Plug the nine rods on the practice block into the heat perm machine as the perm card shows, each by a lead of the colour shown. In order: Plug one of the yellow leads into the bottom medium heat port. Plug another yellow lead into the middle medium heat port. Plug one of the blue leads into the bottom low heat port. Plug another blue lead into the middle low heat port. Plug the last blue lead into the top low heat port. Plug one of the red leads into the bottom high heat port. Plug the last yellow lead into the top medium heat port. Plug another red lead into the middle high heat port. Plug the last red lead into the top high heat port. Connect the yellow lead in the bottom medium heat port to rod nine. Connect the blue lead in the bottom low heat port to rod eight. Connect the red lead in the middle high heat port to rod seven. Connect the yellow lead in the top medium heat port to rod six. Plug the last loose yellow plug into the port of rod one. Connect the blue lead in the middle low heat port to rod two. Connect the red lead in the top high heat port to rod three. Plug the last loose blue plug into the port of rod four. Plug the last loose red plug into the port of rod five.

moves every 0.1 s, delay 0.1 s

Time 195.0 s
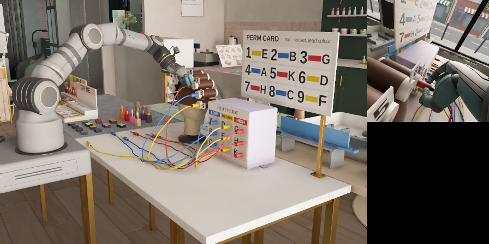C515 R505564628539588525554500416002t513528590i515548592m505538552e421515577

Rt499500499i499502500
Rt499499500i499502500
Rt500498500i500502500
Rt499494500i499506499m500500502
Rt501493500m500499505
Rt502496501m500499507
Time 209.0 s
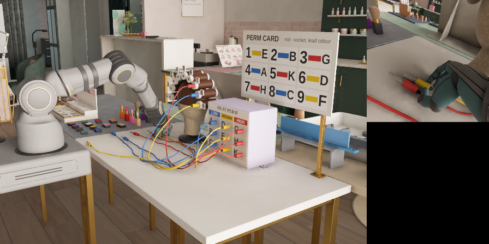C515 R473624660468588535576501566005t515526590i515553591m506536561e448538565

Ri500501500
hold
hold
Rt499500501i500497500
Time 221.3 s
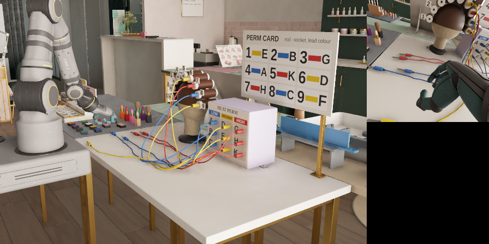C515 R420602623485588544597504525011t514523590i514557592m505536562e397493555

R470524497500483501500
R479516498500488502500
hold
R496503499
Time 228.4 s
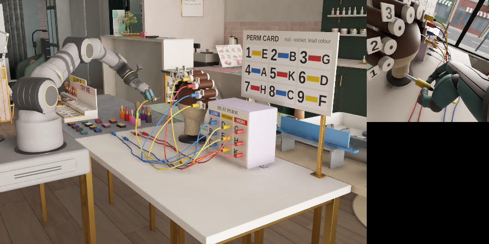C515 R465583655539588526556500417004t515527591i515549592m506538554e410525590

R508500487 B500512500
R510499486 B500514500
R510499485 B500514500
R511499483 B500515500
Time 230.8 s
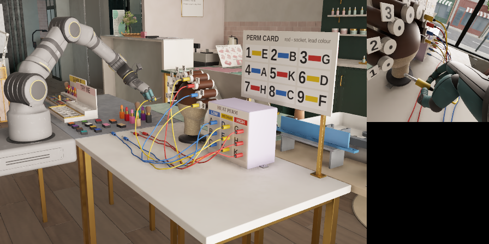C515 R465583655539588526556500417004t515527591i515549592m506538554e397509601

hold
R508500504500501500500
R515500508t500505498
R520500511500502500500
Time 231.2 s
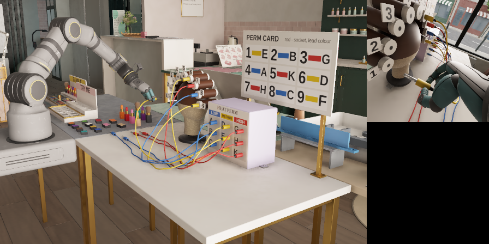C515 R466583656539588526555500417004t515527590i515549592m506538554e397509601

R519500511i501495498
R516500509t501505498m500500499
R513500507501501500500t501506497i501494497
R510500506t501505498i501495497
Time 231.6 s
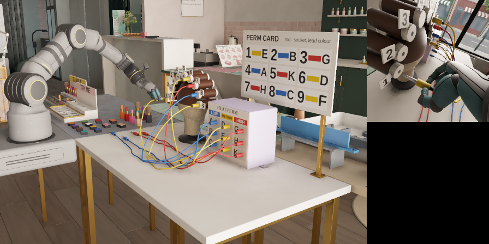C515 R472584660539588525554500416003t515527590i515549592m506538553e401515605

R509499505i501496498
Rt501504499
R504499501
hold
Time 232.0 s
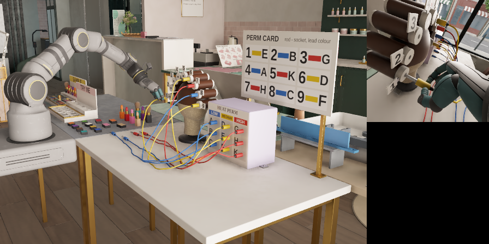C515 R474584661539588525554500416004t515527590i516549592m506538553e403518606

hold
hold
R501497500t501507497i501493497m500500501
R502495501t501511495i502490494
R504495502
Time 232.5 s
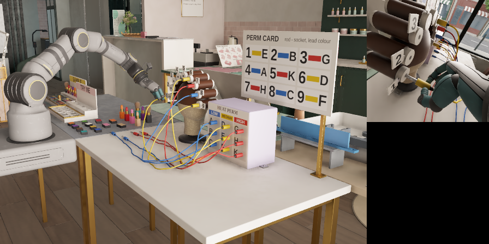C515 R475583661539588526554500416003t515527590i516548592m506538553e403518606

R507497504t501511495i501489494m500500499
R509500505t501512494i500488493
R510500507t501514493i500486491
R511501508t502516492i501484490
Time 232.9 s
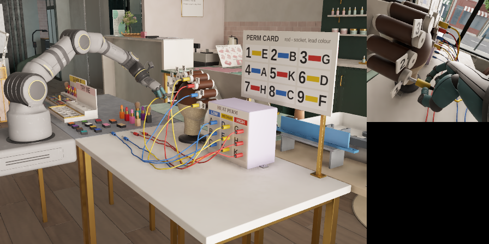C515 R476583662539588525553501415002t514528590i517548592m506538553e404519607

R511501508t503518490i502483488
R511501507t504519489i504481487
R512500507t505521487i505480485
R514500509
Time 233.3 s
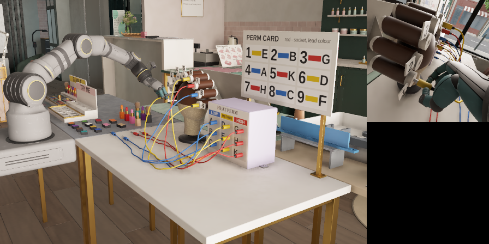C515 R479583664539588525553501415001t513529589i515548591m506538553e405523608

R513500508
R510500506
hold
hold
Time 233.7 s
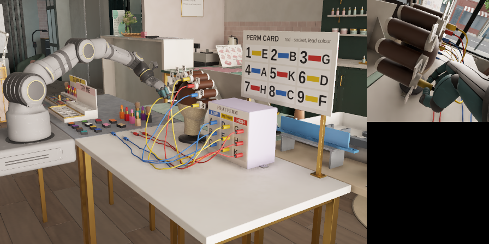C515 R481583666539588525553500415001t512529589i515549591m506538553e407527610

hold
hold
R504499500t505516491i504482488
R500498498t504513494i503485491
R499498497t504511495i503487493
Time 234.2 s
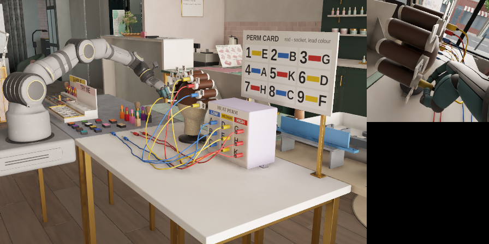C515 R481583666540588526553501415001t512529589i515549591m506538553e407528610

Rt503508497i502491496
Rt501503499i501497499
R502499499t499500499i500500499
Rt499499499i499501499
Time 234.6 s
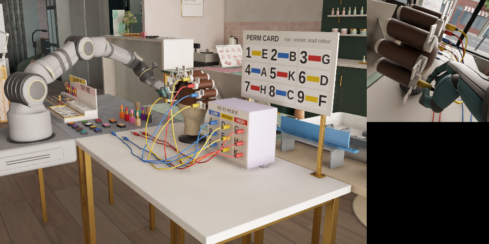C515 R480582665540588526554501416004t512527590i516550592m506538553e406525609

Rt499499499i499501499
Rt500498500i500502500
Rt500495501i499506500m500500501
Rt501494502m500499505
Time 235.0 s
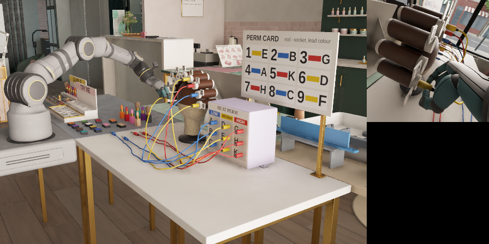C515 R481582665540588526554500416006t511525589i515552592m506538553e406525609

Rt502496501m500498506
Rt503500500m500499506
Rm500500505
R499500500
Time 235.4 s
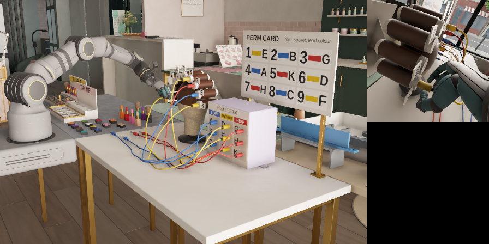C515 R481582665539588526554500416012t514521591i514556592m506536559e406525609

hold
hold
Rm500500501
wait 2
R493490495
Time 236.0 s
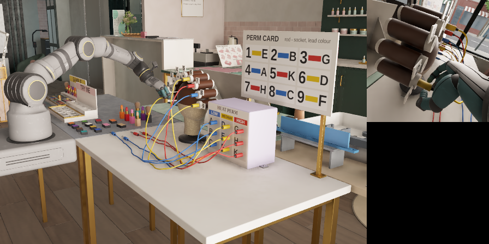C515 R480583665539588526554500416011t514522590i514557592m506536562e406525609

R485482491500498500500
R477482490500492500500
R472491491500485500500
R469502494499480500500
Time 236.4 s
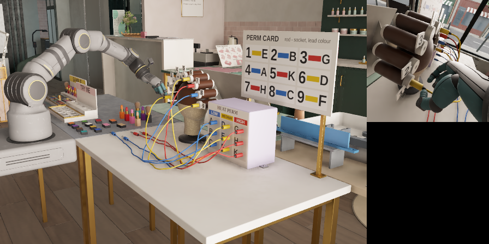C515 R475578663538588527557500418011t514522590i514557592m506536562e404518606

R468508496499478499500e478468481
R469510497500477500500e479473482
R469511497500477500500e481476482
R470512497500476500500
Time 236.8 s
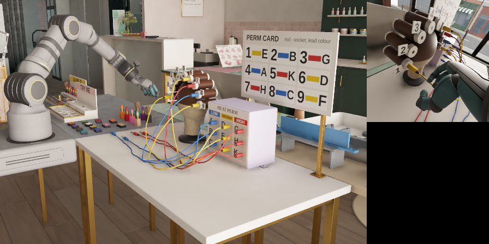C515 R464581662530588537578499438011t514522590i514557592m506536562e395505598

R470513497500476500500
R471514498500476500500
R472515498500476500500
R473517498499476500500
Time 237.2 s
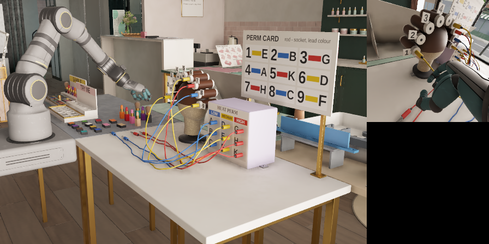C515 R455585662521588543591499458011t514522590i514557592m506536562e392501594

R474518498499477500500
R474519498500477500500
R475520498500477500500
R476522498500476500500
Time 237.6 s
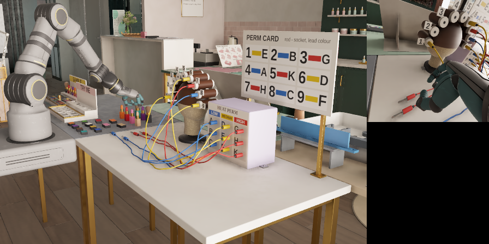C515 R445591662510588547599498483011t514522590i514557592m506536562e389498591

R477524499500476500500
R478525499499476500500
R478525499499476500500
R479525499500476500500
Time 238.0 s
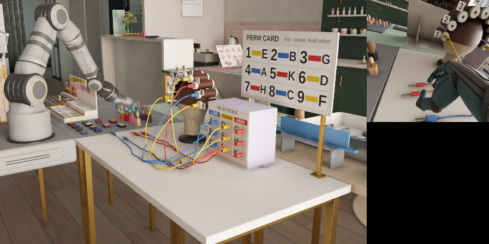C515 R437599661498588547599497510011t514522590i514557592m506536562e390498591

R479525499500476500500
R479524499500476500500
R479522500500478500500
R483518500501481501500
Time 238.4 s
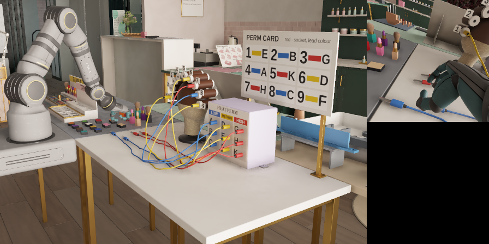C515 R430607661486589544593497536011t514522590i514557592m506536562e397501591

R486514500501485501500
R492508500
hold
hold
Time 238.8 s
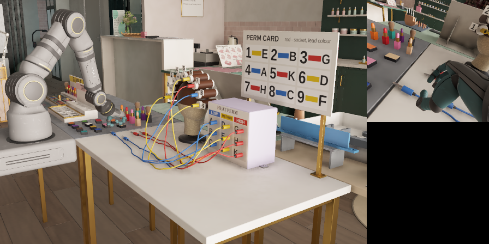C515 R425612661479588542586497550011t514522590i514557592m506536562e403503590

hold
hold
R499508504
R496516509
R495522512
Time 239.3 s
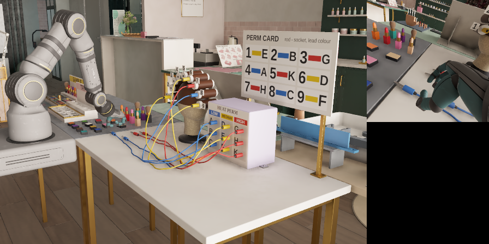C515 R425613662478588542586497551011t514522590i514557592m506536562e404504590

R495522512500501500500
R496519510
R496517508
R496516506
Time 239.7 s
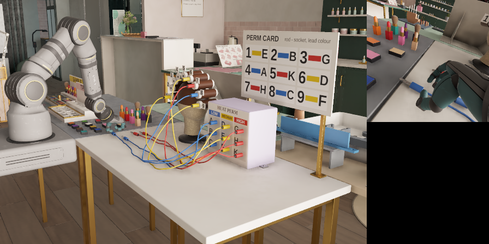C515 R423620666478588542586497550011t514522590i514557592m506536562e406510596

R497514506t500502500i500497500
R498510504t500505500i501495500
Ri501495500
Ri501495500
